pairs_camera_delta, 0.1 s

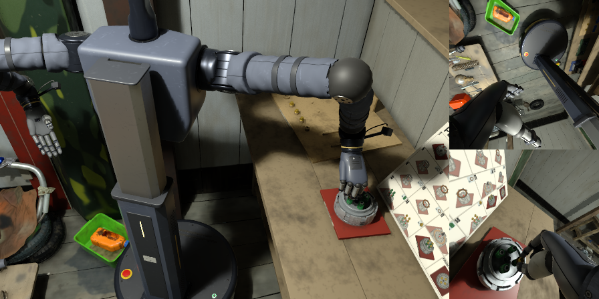R 381 132 1171, 1 72 69, 3 69 -72, 1, tips 14 34 125, 16 57 126, 6 44 73, -10 40 65, -21 39 59. L -576 -33 1333, 59 61 -52, 9 -70 -71, 96, tips 15 12 123, 21 -106 124, 4 -106 125, -13 -107 122, -28 -104 102. Base. Camera 1798, -1 -73 -69

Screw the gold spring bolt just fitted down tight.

R: position x=+0 y=+1 z=+0 rotation rx=+0.1 ry=+17.4 rz=+16.4 grip=-1 thumb thumb_x=+2 thumb_y=+12 thumb_z=-3 index index_x=+1 index_y=-7 index_z=-3 middle middle_x=+0 middle_y=+0 middle_z=-3 ring ring_x=+0 ring_y=+0 ring_z=-3 little little_x=+1 little_y=+0 little_z=-2 | L: position x=+1 y=+0 z=+0
